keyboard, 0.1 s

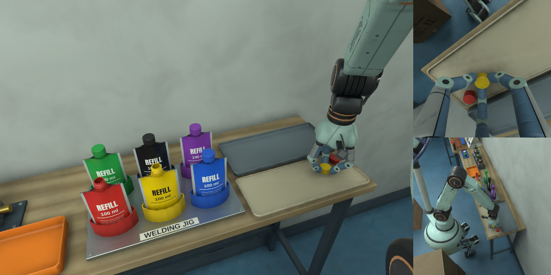R 292 501 514, 0 100 0, -71 0 71, 21, tips 0 -18 146, 16 10 146, -15 9 146. Camera 523, -3 61 79, 100 4 0

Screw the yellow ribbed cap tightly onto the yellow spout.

> r8 x15
